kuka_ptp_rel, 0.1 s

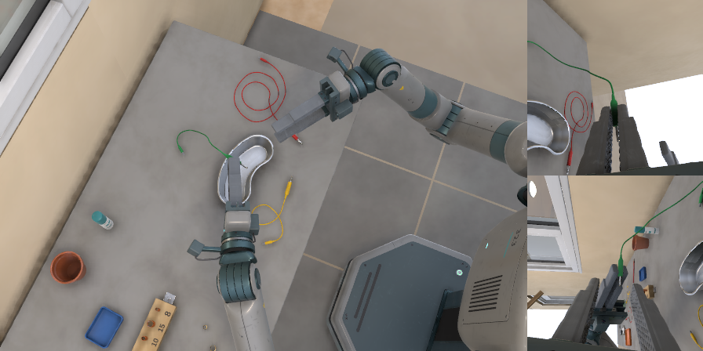R joints 19 25 1 126 -106 63 72, 604 -146 1069, 59 80 -11, -13 -5 -99, 42. L joints 43 26 -40 109 -112 44 71, 670 -42 1048, 43 -88 -21, -1 -24 97, 8. Torso joints 700. Camera 481 262 2119, 11 -27 -96, -93 -38 0

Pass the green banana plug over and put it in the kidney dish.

R: PTP_REL {A1 0.45, A2 -1.02, A3 -0.83, A4 -0.46, A5 -1.22, A6 -0.09, A7 0.66}
R: GRIP(39.3)
L: PTP_REL {A1 -2.23, A2 -1.29, A3 1.62, A4 2.37, A5 -4.07, A6 0.86, A7 5.27}
L: GRIP(0.0)
